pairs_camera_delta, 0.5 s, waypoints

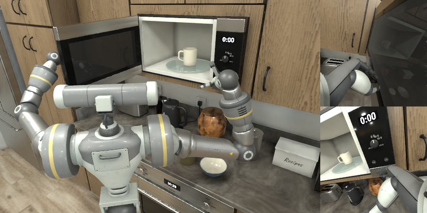R 224 -104 1042, -53 22 82, 76 -32 57, 81, tips 13 -22 96, 17 101 99, 3 102 98, -11 102 95, -24 99 77. L -350 -177 1205, 76 64 -12, -47 41 -78, 7, tips 12 -29 104, 18 -49 105, 3 -50 105, -10 -49 102, -23 -49 92. Camera 930, -4 -89 -45

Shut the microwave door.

R: position x=+0 y=+0 z=+1 thumb thumb_x=-1 thumb_y=+0 thumb_z=+0 index index_x=+0 index_y=+3 index_z=-2 middle middle_x=+0 middle_y=-1 middle_z=+0 ring ring_x=+0 ring_y=+0 ring_z=+0 little little_x=+0 little_y=+0 little_z=+0 | L: position x=+86 y=+19 z=-44 rotation rx=-1.5 ry=-6.1 rz=-5.6 grip=-7 thumb thumb_x=+0 thumb_y=-5 thumb_z=+0 index index_x=+0 index_y=+7 index_z=+0 middle middle_x=+0 middle_y=+7 middle_z=+0 ring ring_x=+0 ring_y=+6 ring_z=+0 little little_x=+0 little_y=+6 little_z=+0
